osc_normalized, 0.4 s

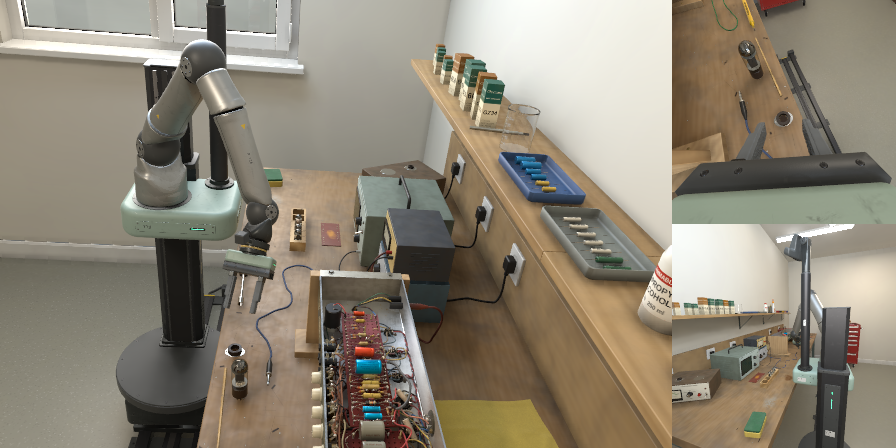R 489 271 100, 62 -17 -77, -26 -97 0, 51. Base. Camera 1519 376 906, -87 8 -49, 5 100 8

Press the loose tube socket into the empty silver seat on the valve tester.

[0.093, -0.019, -0.121, 0.000, 0.000, 0.000, 0.06, 0.000, 0.000, 0.000]
